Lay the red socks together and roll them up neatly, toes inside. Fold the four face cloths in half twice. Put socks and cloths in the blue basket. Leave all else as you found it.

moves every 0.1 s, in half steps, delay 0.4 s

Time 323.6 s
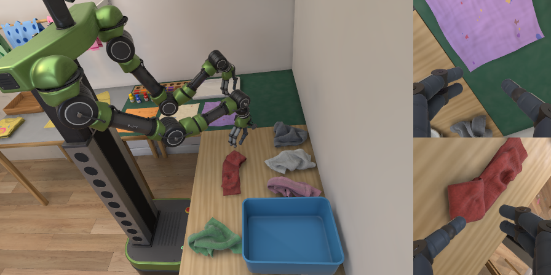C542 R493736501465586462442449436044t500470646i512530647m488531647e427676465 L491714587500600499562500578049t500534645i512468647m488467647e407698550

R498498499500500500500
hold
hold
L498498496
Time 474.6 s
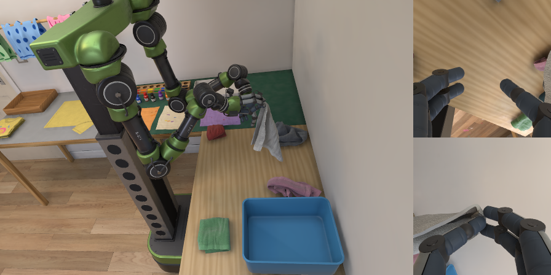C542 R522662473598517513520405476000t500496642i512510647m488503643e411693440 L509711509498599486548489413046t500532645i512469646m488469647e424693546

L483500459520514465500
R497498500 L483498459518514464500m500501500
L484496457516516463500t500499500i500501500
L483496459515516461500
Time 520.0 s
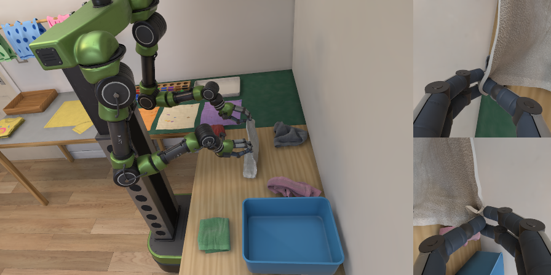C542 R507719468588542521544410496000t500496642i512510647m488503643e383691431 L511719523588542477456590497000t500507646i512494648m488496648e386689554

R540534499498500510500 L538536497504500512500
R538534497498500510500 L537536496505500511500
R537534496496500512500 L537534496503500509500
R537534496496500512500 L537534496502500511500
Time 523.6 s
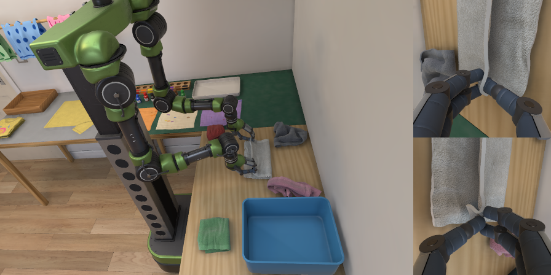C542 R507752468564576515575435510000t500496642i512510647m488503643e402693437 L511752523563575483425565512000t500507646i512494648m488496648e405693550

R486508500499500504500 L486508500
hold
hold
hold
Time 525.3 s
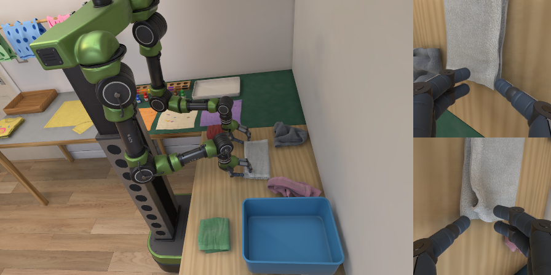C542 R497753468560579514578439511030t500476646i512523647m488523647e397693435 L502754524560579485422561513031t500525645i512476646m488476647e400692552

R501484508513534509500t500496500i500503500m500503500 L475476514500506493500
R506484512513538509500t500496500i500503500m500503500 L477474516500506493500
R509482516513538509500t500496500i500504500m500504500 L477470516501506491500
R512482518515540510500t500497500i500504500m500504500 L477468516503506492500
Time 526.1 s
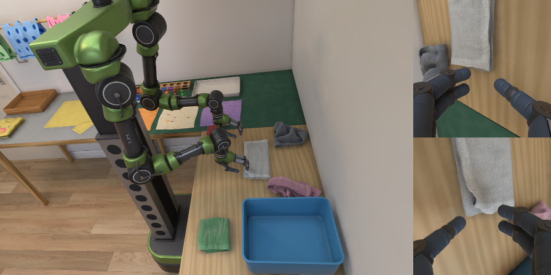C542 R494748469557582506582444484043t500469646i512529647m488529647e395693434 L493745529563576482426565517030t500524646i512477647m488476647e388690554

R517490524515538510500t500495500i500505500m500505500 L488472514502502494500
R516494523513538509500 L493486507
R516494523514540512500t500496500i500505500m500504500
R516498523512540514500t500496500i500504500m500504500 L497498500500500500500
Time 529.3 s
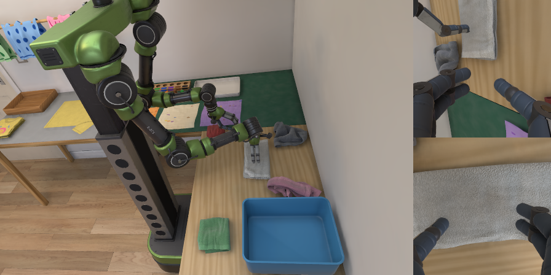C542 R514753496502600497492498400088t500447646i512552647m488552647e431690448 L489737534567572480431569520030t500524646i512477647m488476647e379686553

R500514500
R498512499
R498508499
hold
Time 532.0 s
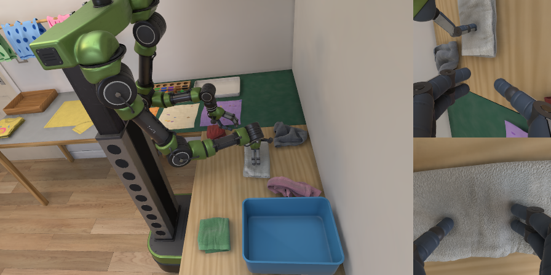C542 R514759496500600499490499401072t500455645i512544646m488544646e433689448 L489737533567572480431569520030t500524646i512477647m488476647e379686553

Rt500498501i500500501m500500501
Rt500493501i500504501m500504501
Rt500492501i500505501m500506501
Rt500493501i500506501m500506501
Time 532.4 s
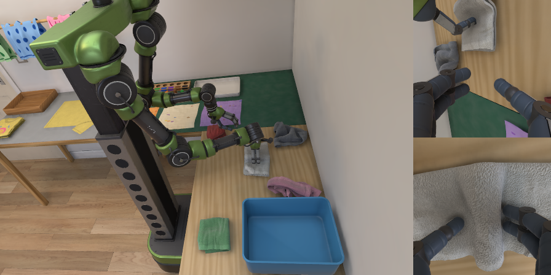C542 R514759496500600499490499401047t500469644i512533645m488533646e433689448 L489737533567572480431569520030t500524646i512477647m488476647e379686553

Rt500494501i500505501m500505501
Ri500504501m500504501
Ri500503500m500504500
Rt500502500i500498500m500498500
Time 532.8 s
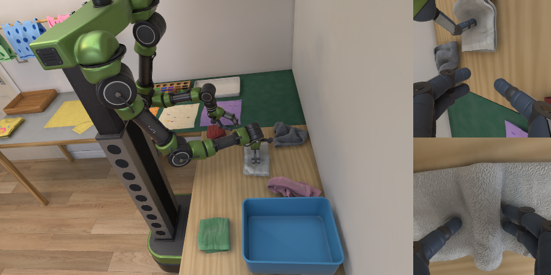C542 R514759496500600499490499401055t500463645i512535646m488535646e433689448 L489737534567572480431569520030t500524646i512477647m488476647e379686553

Rt500508499i500494499m500494499
Rt500512498i500491499m500490499
Rt500512498i500491499m500490499
Rt500510498i500491499m500491499
Rt500506499i500493499m500493499
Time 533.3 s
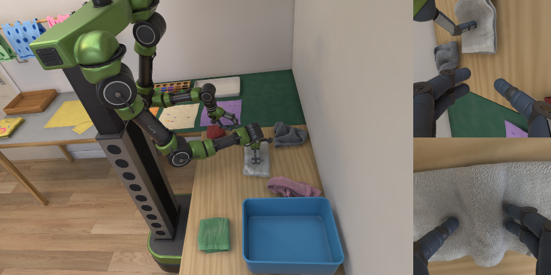C542 R514759496500600499490499401059t500461645i512537647m488537647e433689448 L489737534567572480431569520030t500524646i512477647m488476647e379686553

Rt500505500i500494500m500494500
Rt500502501m500497500
Rt500502501i500497500m500497500
Rt500501501
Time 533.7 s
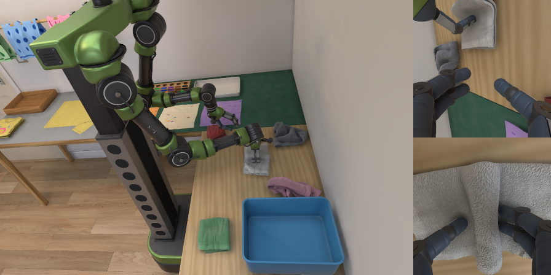C542 R514759496500600499490499401036t500474643i512528646m488527646e433689448 L489737533567572480431569520030t500524646i512477647m488476647e379686553

Rt500504500i500496500m500496500
Ri500496500
Rt500507498i500493499m500494499
Rt500507498i500493499m500494499
Rt500507498i500493499m500494499
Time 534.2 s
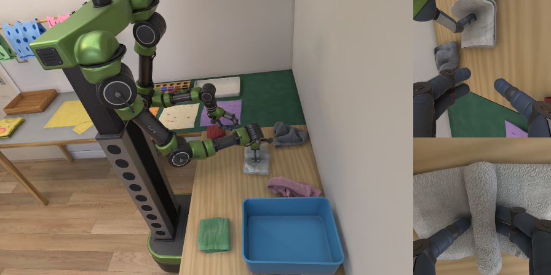C542 R514759496500600499490499401029t500477644i512523645m488523645e433689448 L489737533567572480431569520030t500524646i512477647m488476647e379686553

Rt500505499m500495499
Rt500505499i500496499m500495499
Ri500496499m500495499
Ri500496499
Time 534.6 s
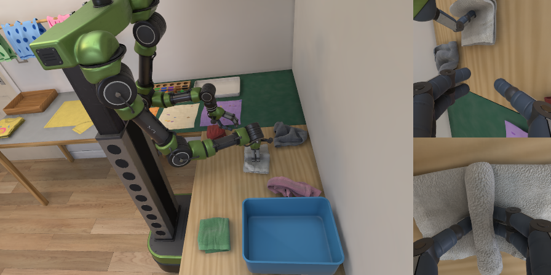C542 R514759496500600499490499401016t500484643i512517645m488517645e433689448 L489737533567572480431569520030t500524646i512477647m488476647e379686553

Rt500504499i500496499
hold
Ri500496499m500496499
Rt500504499
hold
hold
hold
Ri500496499
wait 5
R498480499
R498462499500498500500
R498446499i500496499
R498442499m500496499
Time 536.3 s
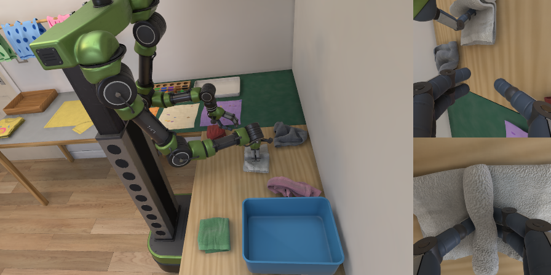C542 R514759496500600499490499401009t500487643i512513645m488513644e433689448 L489737533567572480431569520030t500524646i512477647m488476647e379686553

R497442498t500505499
R497444498497500500500i500496499
R495448497
R495450497t500505498i500495499m500495499
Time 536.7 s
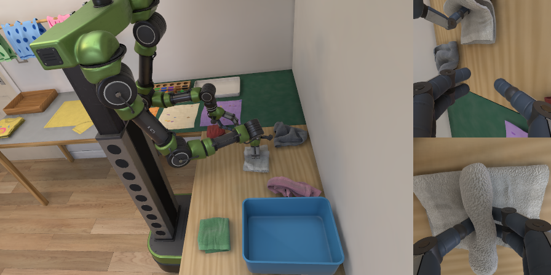C542 R514753496500600499491499400009t500487643i512513645m488513644e432689448 L489737534567572480431569520030t500524646i512477647m488476647e379686553

R495454497500498500500
R495458497t500506498
R495464497i500495498m500495499
R496470495
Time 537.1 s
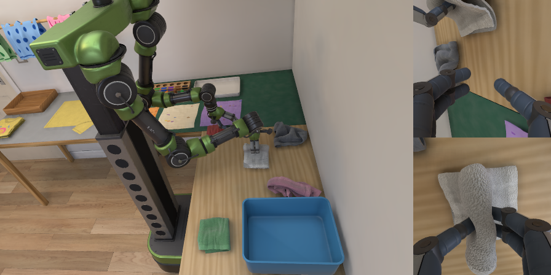C542 R514744495500600498491498400008t500488643i512513645m488513645e432690448 L489737534567572480431569520030t500524646i512477647m488476647e378686553

R495476494497500500500
R495482494i500494498m500494498
R490488490496498499500
R486492485493498500500
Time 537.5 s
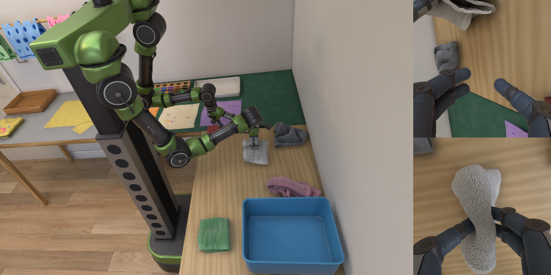C542 R513737495500600498492498400008t500488644i512512645m488512645e431690448 L489737533567572480431569520030t500524646i512477647m488476647e378686553

R478494472491498499500
R472494463490500500500
R461496451490500500500
R455496442488500499500 L498498499
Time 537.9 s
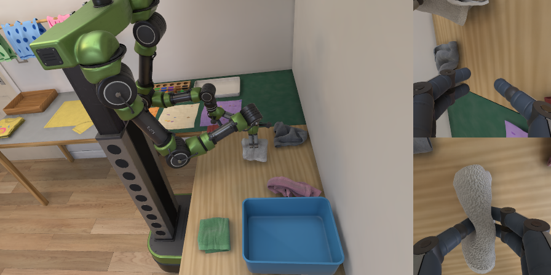C542 R512734493500600495492495400007t500487644i512512645m488512645e431690447 L489737534567572480431569520030t500524646i512477647m488476647e378686553

R449496433490500498500
R445496425490500498500
R441496420490500500500
R436496417490500500500
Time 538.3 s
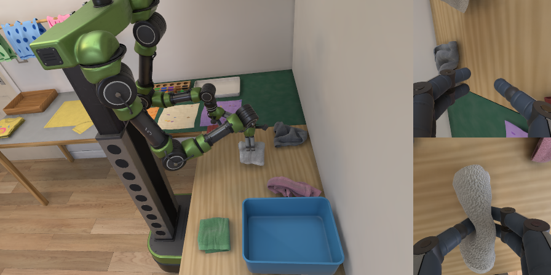C542 R507733487500599490492490401007t500487644i512512645m488512645e427691446 L489737534567572480431569520030t500524646i512477647m488476647e378686553

R436498414490500500500
R434498410488500499500
R434498410488500499500
R434496413488500499500
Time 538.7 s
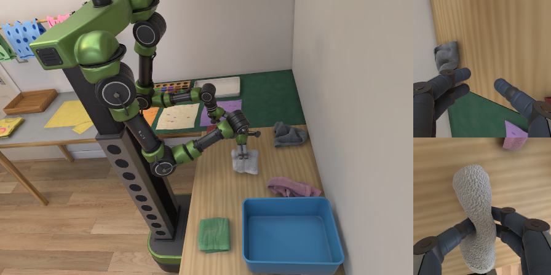C542 R498733474501599484492484402007t500488644i512512645m488512645e417693441 L489737533567572480431569520030t500524646i512477647m488476647e379686553

R435498415488500499500
R438498418488500499500t500506498
R443498424490498500500
R447498429490498500500
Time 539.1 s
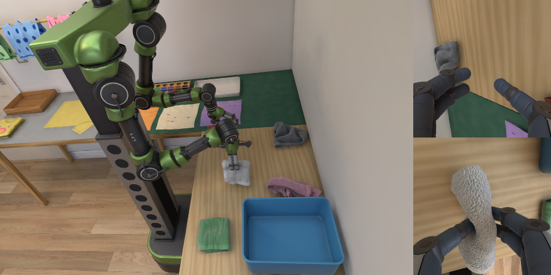C542 R487732458502598478492479403007t500488643i512512645m488512645e403694437 L489737533567572480431569520030t500524646i512477647m488476647e379686553

R454500436488500499500t500506498
R460500445488500499500
R467500453490500500500
R471502458
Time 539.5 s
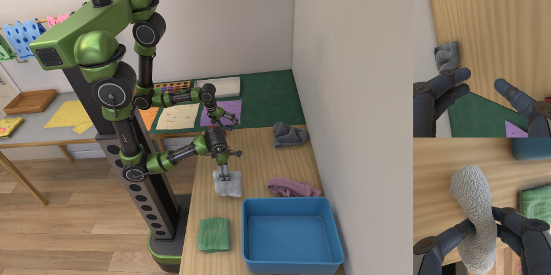C542 R476732444502596473493473404007t500488643i512512646m488512646e391692437 L489737533567572480431569520030t500524646i512477647m488476647e379686553

R475502463
R475504466497500500500
R477504470496500499500
R478506472
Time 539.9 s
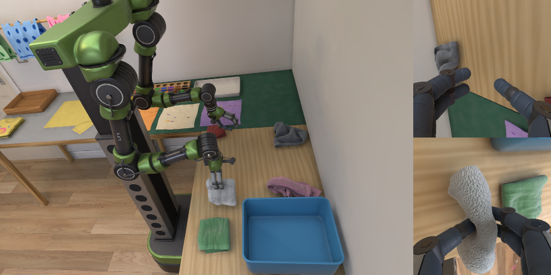C542 R470732434503594467493468406007t500488643i512513646m488512646e383691439 L489737533567572480431569520030t500524646i512477647m488476647e379686553

R481506475494500501500
R484508477
R489506485
hold
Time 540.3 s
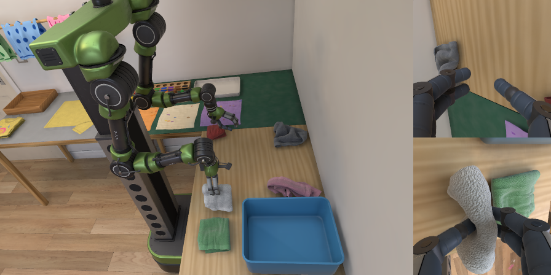C542 R465733428503594466493466406007t500488643i512513646m488512646e379690441 L489737533567572480431569520030t500524646i512477647m488476647e379686553

hold
hold
hold
hold
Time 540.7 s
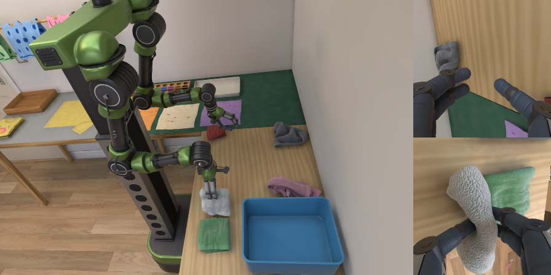C542 R463734424502593464493464407007t500488643i512513646m488512646e377689443 L489737533567572480431569520030t500524646i512477647m488476647e379686553

hold
hold
hold
hold
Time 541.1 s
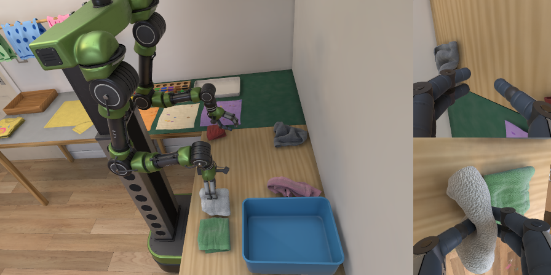C542 R463734424502593464493464407007t500488643i512513646m488512646e377689443 L489737533567572480431569520030t500524646i512477647m488476647e379686553

hold
hold
hold
hold
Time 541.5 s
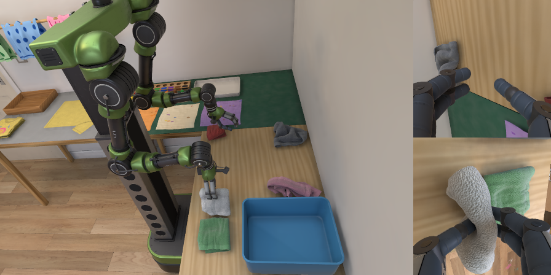C542 R463734424502593464493464407007t500488643i512513646m488512646e377689443 L489737533567572480431569520030t500524646i512477647m488476647e379686553

R500506497
R500514497
R500520497
R500520497
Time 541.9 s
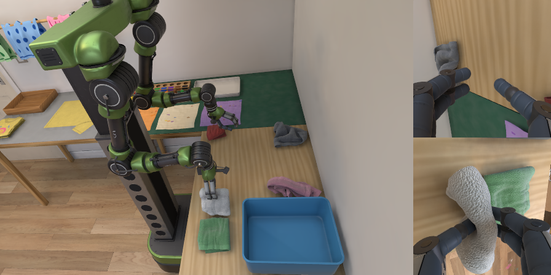C542 R463734424502593464493464407007t500488643i512513646m488512646e377689443 L489737533567572480431569520030t500524646i512477647m488476647e379686553

R500516497
R498512499
R499510504497500500500
R501506513494500501500
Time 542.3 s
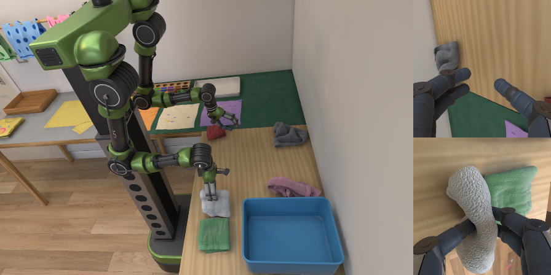C542 R463737424502593464493464407007t500488643i512513646m488512646e377689444 L489737533567572480431569520030t500524646i512477647m488476647e379686553

R501504523493500500500
R502502533492500501500
R501502540492500501500
R504502544492500501500
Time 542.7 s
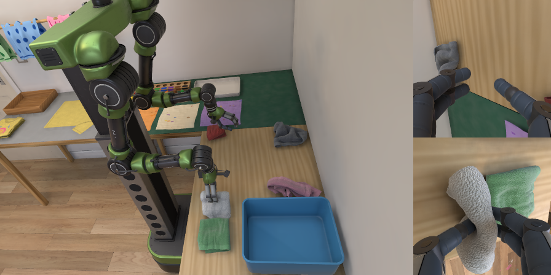C542 R463739424502593463493463407007t500488643i512513646m488512646e376689444 L489737533567572480431569520030t500524646i512477647m488476647e379686553

R502504546492502501500
R504506544492502501500
R503508541492500501500t500506498
R501510540492500501500
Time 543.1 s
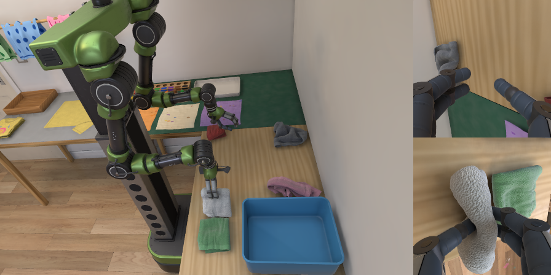C542 R463739429501591458493459409007t500488643i512513646m488512646e376689439 L489737533567572480431569520030t500524646i512477647m488476647e379686553

R503514538489500502500
R503518538489502502500
R504520537489502502500
R502520536491500503500i500493498
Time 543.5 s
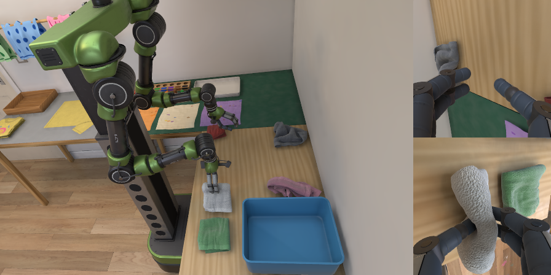C542 R464741437500588453493454412007t500489643i512513646m488512646e378689434 L489737533567572480431569520030t500524646i512477647m488476647e379686553

R502520533491500503500
R501522530492500501500
R501524527492502501500m500493498
R502524526492502501500
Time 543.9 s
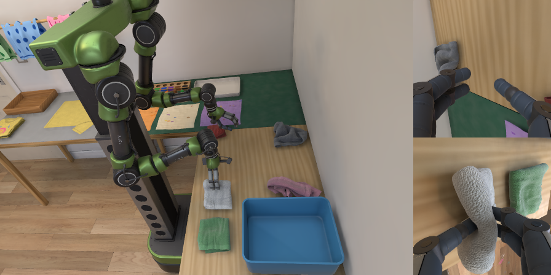C542 R465744443498585447493447415007t500489643i512513646m488512646e382690430 L489737533567572480431569520030t500524646i512477647m488476647e379686553

R503522524491502503500t500506498
R500522522491500503500
R502520518492500501500
R500518517493500500500
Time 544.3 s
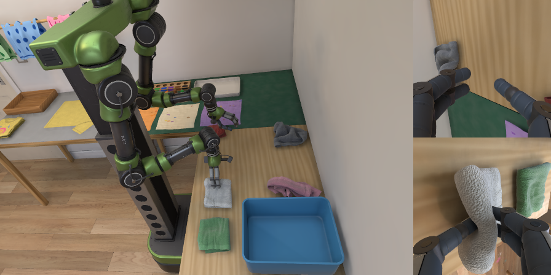C542 R465748448497582443493443418007t500489643i512513646m488513646e387691429 L489737533567572480431569520030t500524646i512477647m488476647e379686553

R500516514493500500500
R499516512493500500500
R500514510494500501500
R500512507494500501500
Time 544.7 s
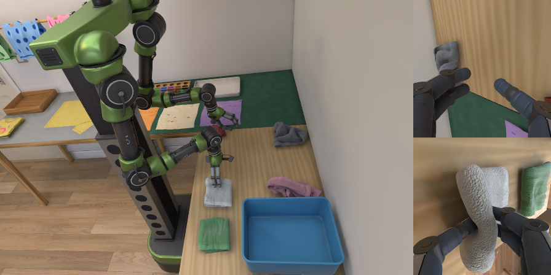C542 R465751452495578438494438422007t500489643i512513646m488512646e392692430 L489737533567572480431569520030t500524646i512477647m488476647e379686553

R499508504
R499504502497500500500
hold
hold
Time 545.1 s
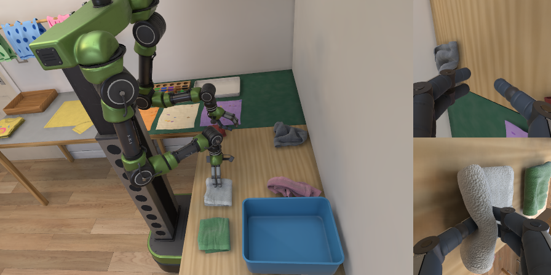C542 R465754454495576435494435425007t500489643i512513646m488512646e395693431 L489737533567572480431569520030t500524646i512477647m488476647e379686553

hold
R499498502t500500499i500499499m500499499
R499496502t500488502i500509500m500510500
R499496504t500481502i500517500m500517500
R500496510t500481502i500517500m500517500
R501496516t500489501i500511500m500511500
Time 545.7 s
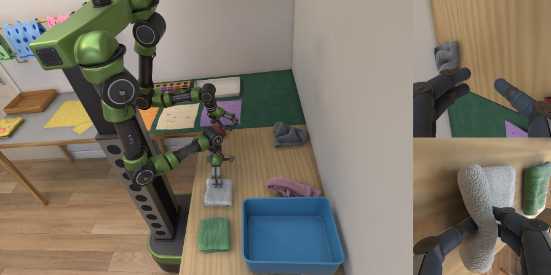C542 R465755454495575433494433426007t500489643i512513646m488513646e396693431 L489737533567572480431569520030t500524646i512477647m488476647e379686553

R500496524
R500496532m500501500
R501496537
R503496541
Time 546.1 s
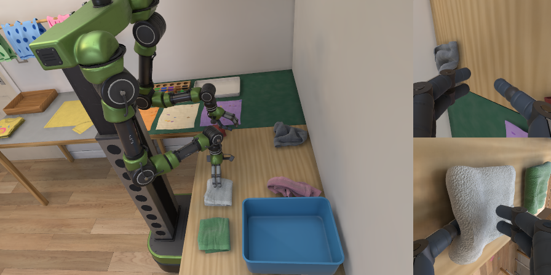C542 R466754456495575433494433426041t500470645i512528646m488528647e396693431 L489737533567572480431569520030t500524646i512477647m488476647e379686553

R503494541
R501494537t500501500i500499500
R504490532504494498500
R506488526509490494500
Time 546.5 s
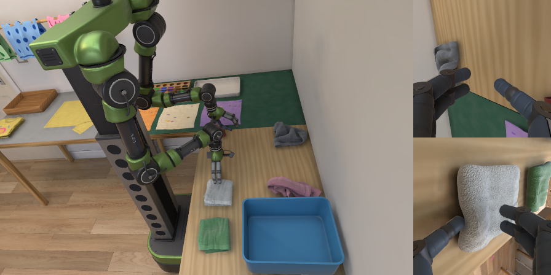C542 R466754461495574433494433426045t500468646i512531646m488531647e399693433 L489737533567572480431569520030t500524646i512477647m488476647e379686553

R513482524513486492500m500499500
R520478521515484493500t500501500
R528474519515482493500i500499500
R533472518515482493500
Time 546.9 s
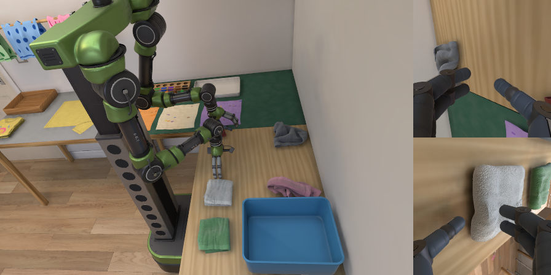C542 R467753468497575434495434425044t500469646i512530646m488531647e403693435 L489737534567572480431569520030t500524646i512477647m488476647e379686553

R539468517513484492500i500499500m500499500
R543464515513484492500t500501500m500499500
R547460513513484492500t500504499i500498500m500497500
R545462509513484492500t500501500i500499500m500499500
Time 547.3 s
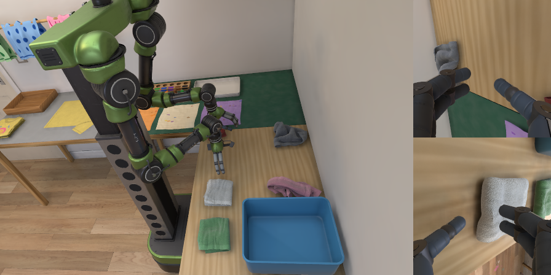C542 R471749472506580441500441419043t500470646i512530646m488530647e402693434 L489737533567572480431569520030t500524646i512477647m488476647e379686553

R531472507511488495500m500499500
hold
hold
hold
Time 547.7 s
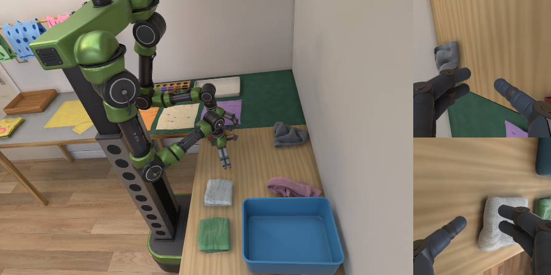C542 R479743474515584449506447415039t500472645i512528646m488528647e403694435 L489737533567572480431569520030t500524646i512477647m488476647e379686553

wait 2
B501499500
B502499500
B503498500
B505498500
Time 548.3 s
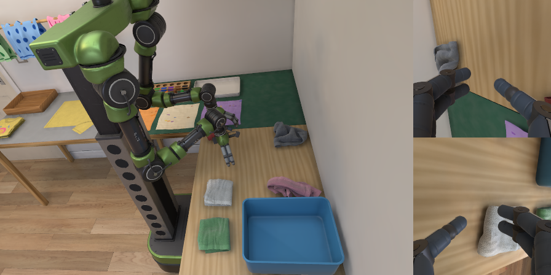C542 R482740475519586452509450414040t500471646i512528646m488528647e404694436 L489737533567572480431569520030t500524646i512477647m488476647e379686553

B506497500
B506496500
B507496500
B508496500
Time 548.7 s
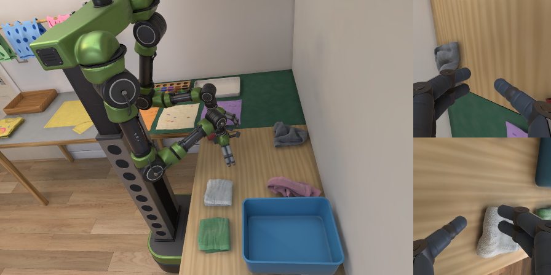C542 R483740475519586452508450414040t500471646i512528646m488528647e405694436 L490737533567572480431569520030t500524646i512477647m488476647e379686553

B508495500
B508495500
B509495500
B509495500
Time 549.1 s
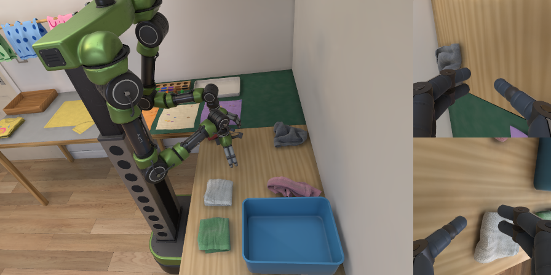C542 R486740472519586452508450414040t500471646i512528646m488528647e408694434 L493737531567572480431569520030t500524646i512477647m488476647e383686551

B509494500
B509495500
B508495500
B508495500
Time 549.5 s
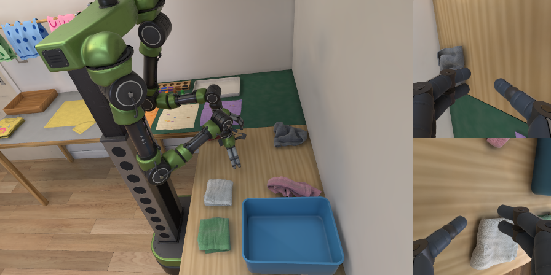C542 R489740470519586452508450414040t500471646i512528646m488528647e411694432 L496737528567572480431569520030t500524646i512477647m488476647e386686549

B507496500
B507496500
B506496500
B505497500
